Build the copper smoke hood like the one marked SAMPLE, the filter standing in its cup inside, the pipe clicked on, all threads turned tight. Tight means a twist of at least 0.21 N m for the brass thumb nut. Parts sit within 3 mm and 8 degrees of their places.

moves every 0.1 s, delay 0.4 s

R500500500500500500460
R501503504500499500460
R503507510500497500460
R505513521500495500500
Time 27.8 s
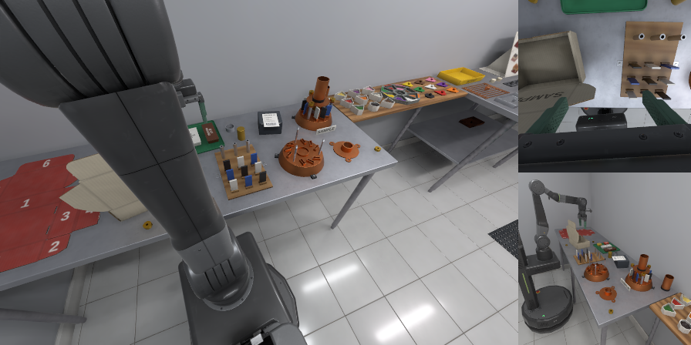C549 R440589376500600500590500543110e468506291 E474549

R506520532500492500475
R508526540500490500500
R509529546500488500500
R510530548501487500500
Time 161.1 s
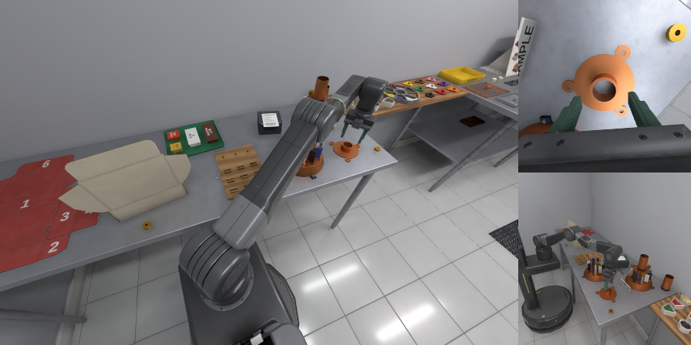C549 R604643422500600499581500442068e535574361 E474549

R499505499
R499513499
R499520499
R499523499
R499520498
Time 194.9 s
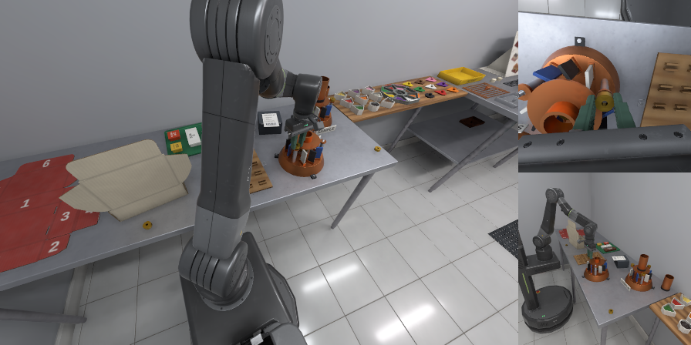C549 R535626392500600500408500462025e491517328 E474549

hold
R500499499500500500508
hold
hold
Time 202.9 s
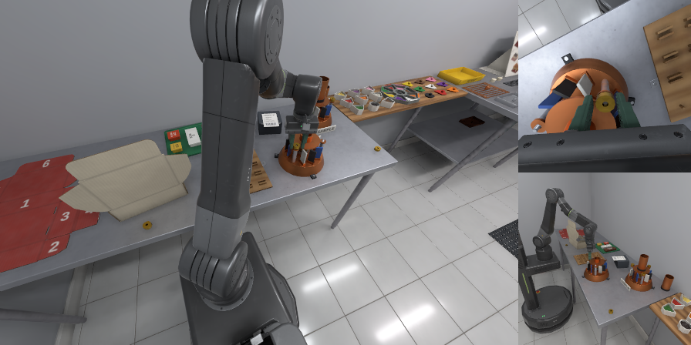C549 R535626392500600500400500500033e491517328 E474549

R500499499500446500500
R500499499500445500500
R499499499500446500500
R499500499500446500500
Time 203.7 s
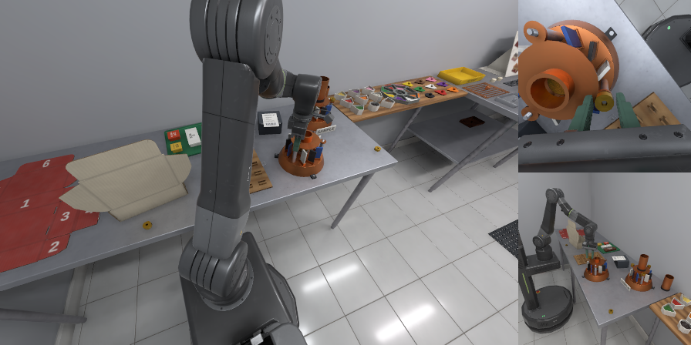C549 R535626392500600500488500401033e491517328 E474549

R499500499500445500500
R499499499500445500500
R500499499500446500500
R500499500500446500500
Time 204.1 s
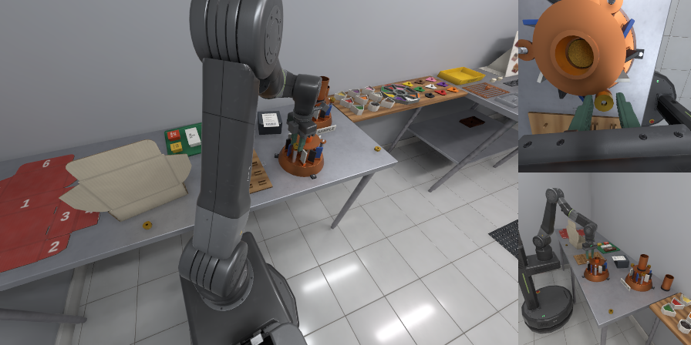C549 R535626392500600500556500417033e491517328 E474549

R499500500500446500500
R499500499500445500500
R499499499500445500500
R500499499500446500500
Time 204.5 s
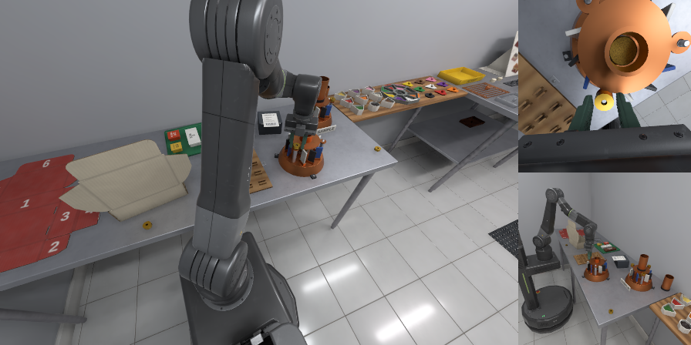C549 R535626392500600500599500486033e491517328 E474549

R499499499500446500500
R499499499500447500500
R499499499500452500500
R500500499500461500487
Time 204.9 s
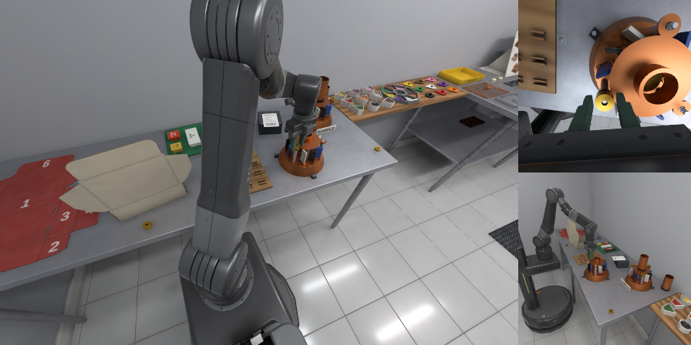C549 R535626392500600500577500563033e491517328 E474549

R500500499500477500500
hold
hold
hold
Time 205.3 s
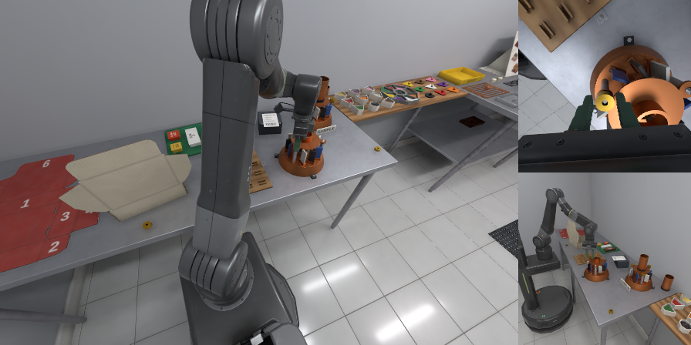C549 R535626392500600500513500599033e491517328 E474549

hold
R499499499500503500500
R499499499500518500500
R499499499500534500500
R499499499500547500500
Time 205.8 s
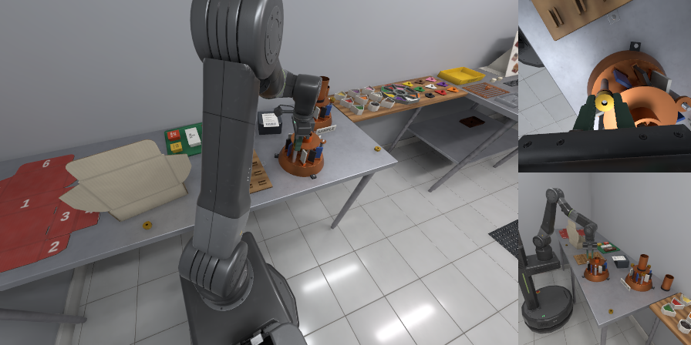C549 R535626392500600500500500600025e491517328 E474549

R499499499500555500500
R499499499500558499500
R499499499500559499500
R499499499500559500500
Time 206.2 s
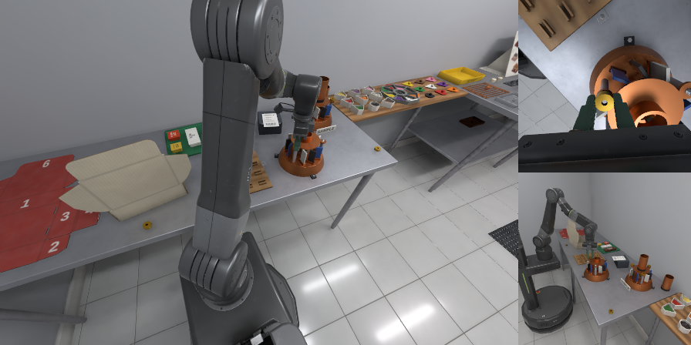C549 R535626392500600500527500596025e491517328 E474549

R500499499500559500500
R500499499500559500500
R500499499500559500500
R500499499500559500500
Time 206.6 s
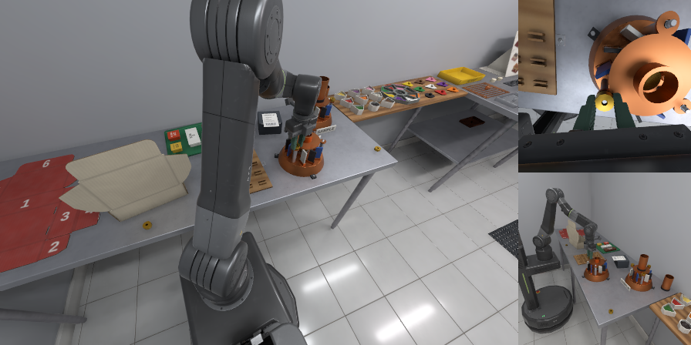C549 R535626392500600500590500543025e491517328 E474549

R500499499500559500500
R500499499500559500500
R500499499500559500500
R500499499500559500500
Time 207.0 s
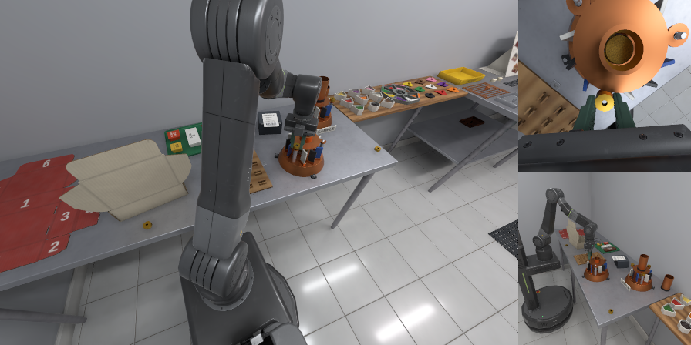C549 R535626392500600500590500457025e491517328 E474549

R500499499500558500500
R500499499500553499500
R499499499500544500500
R499499499500527500500
